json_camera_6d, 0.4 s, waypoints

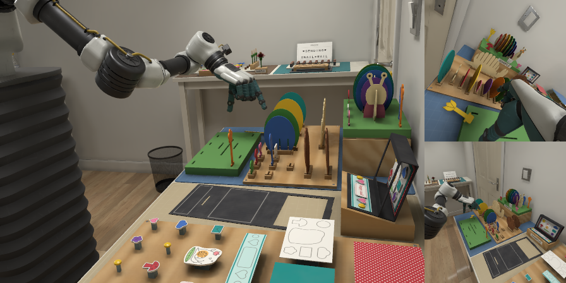R 101 -101 1162, 20 95 25, 80 -1 -60, 72, tips 15 -12 123, 15 105 124, 6 44 74, -10 40 66, -21 39 59. Base. Camera 383, -9 -95 -31
{"arm": {"position": [0.101, -0.101, 1.162], "rotation": [0.562, -0.325, 0.761, 0.802, -0.012, -0.597], "gripper": 0.072, "thumb": [0.015, -0.012, 0.123], "index": [0.015, 0.105, 0.124], "middle": [0.006, 0.044, 0.074], "ring": [-0.010, 0.040, 0.066], "little": [-0.021, 0.039, 0.059]}, "base": [0.000, 0.000, 0.000]}

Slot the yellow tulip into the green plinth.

{"arm": {"position": [0.102, -0.099, 1.177], "rotation": [0.586, -0.315, 0.746, 0.785, -0.008, -0.619], "gripper": 0.048, "thumb": [0.015, 0.003, 0.124], "index": [0.015, 0.087, 0.120], "middle": [0.006, 0.044, 0.075], "ring": [-0.010, 0.040, 0.066], "little": [-0.021, 0.039, 0.059]}, "base": [0.000, 0.000, 0.000]}
